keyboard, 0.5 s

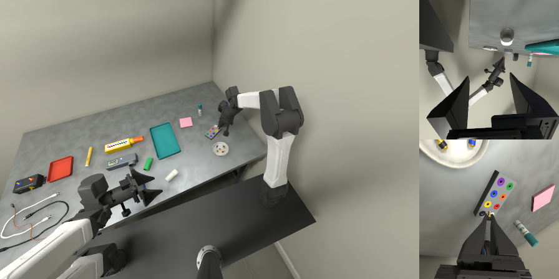R 56 636 525, -35 89 30, -88 -42 22, 8. L -224 591 172, 75 31 58, -65 20 74, 75. Camera 695, 0 83 56, 100 0 0

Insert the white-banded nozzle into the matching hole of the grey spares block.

R> a15 r3 w29 i32 q26 l16 x4
